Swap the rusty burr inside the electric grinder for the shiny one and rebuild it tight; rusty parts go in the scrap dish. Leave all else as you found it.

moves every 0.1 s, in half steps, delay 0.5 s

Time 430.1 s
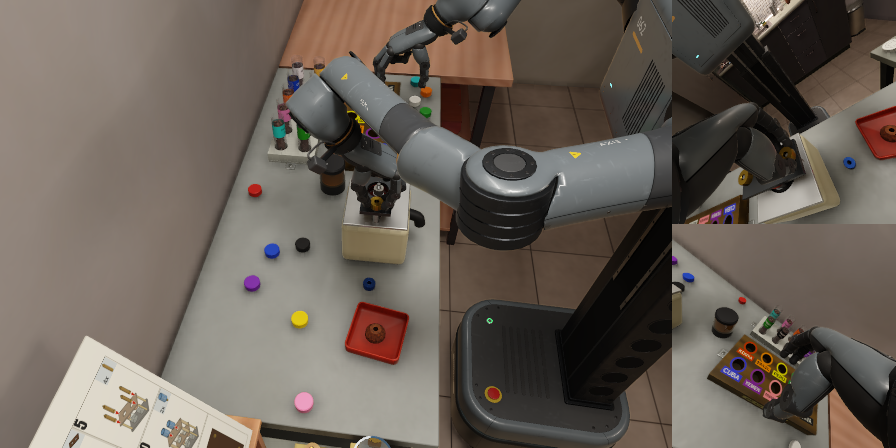C550 R535663487499600500402499519072t517502623i528591625m506591625r487540567e633588531 L513667401500600500400500504016t517471623i525439625m506438625r486457556e540600337

L503496500500494500500t501501500
L501496502500478500500t501501499i500497500m500498500
L501496502500454500500t501501500i500497500m500497500
L501496502501426502500t500502500i500496500m500496500e517492441
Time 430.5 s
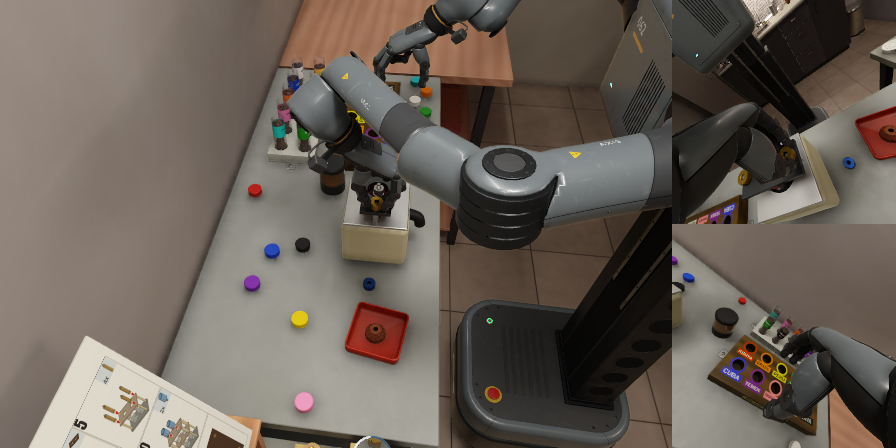C550 R535663487499600500402499519072t517502623i528591625m506591625r487540567e633588531 L514667401499600500400499502016t516471623i525439625m506438625r486457556e540600337

L502496499501404502500t500502500
L500496497500394500500e532480414
L500498500500394500500t500499500i500498500m500499500r500502504
L500498503501392502500t500498500i500499500r500503506e545468422
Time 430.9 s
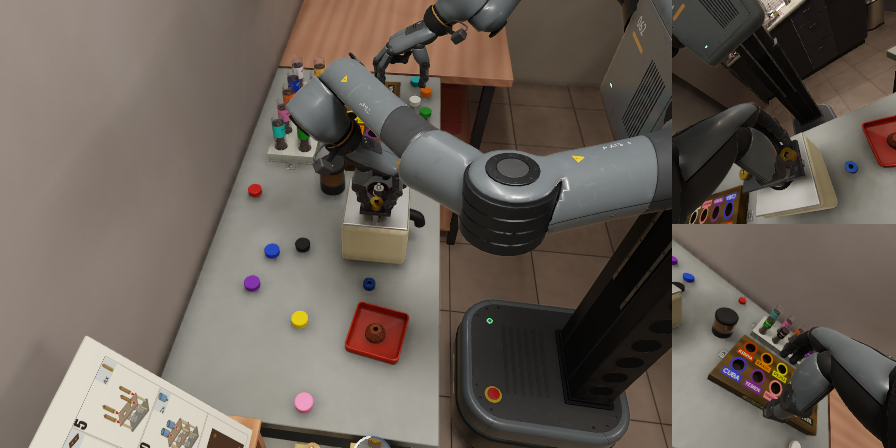C550 R535663487499600500402499519072t517502623i528591625m506591625r487540567e633588531 L514667401500600499401500488021t517474624i525437625m506437625r486457556e540600335

L500500503501396502500r500502507
R501500502 L500498503501408502500r500501506e539450452
L500500500501422502500r500500504
L497498500501430502500r500500503
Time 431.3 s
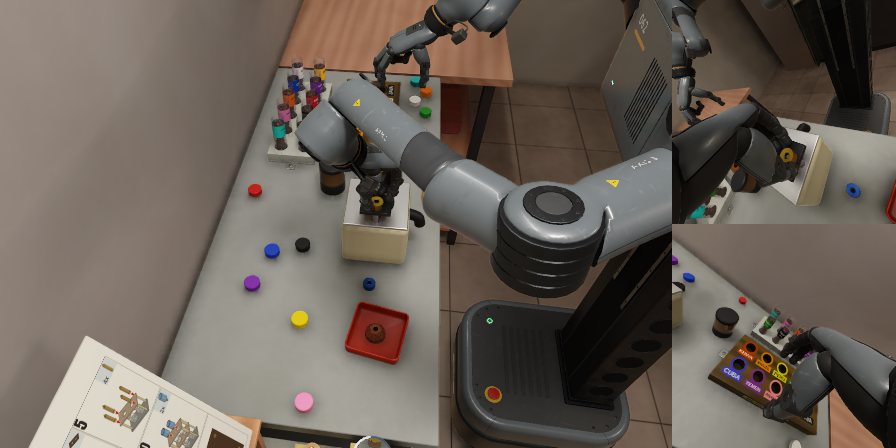C550 R535663487499600500402500519072t517502623i528591625m506591625r487540567e633588531 L514666401500600498432499426026t517476624i525433625m506433625r486457556e545597321

L498500501501434502500e519476482
L501500502501436502500
L503500500501438502500
L501500502501430502500
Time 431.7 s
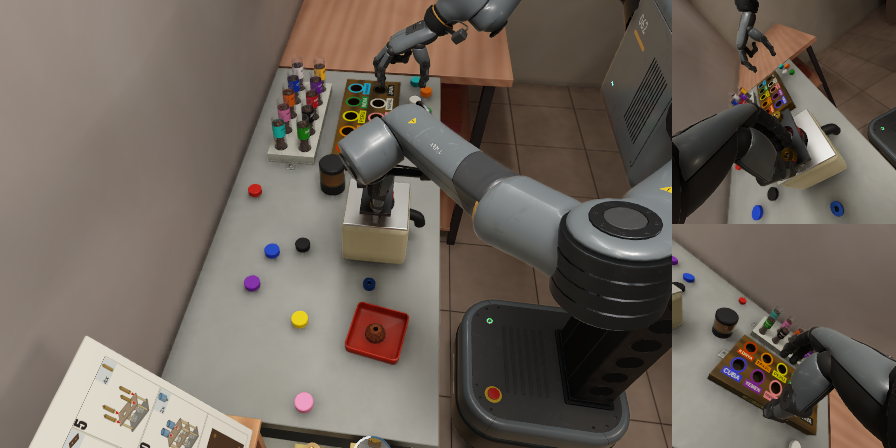C550 R535663487499600500402499519072t517502623i528591625m506591625r487540567e633588531 L513666401501600498498498400025t517474624i525432625m506433625r487460564e553589308

R499500498 L497500500501418502500
L497498500501406502500
L497498500500400503500e469534535
L496498501500396503500
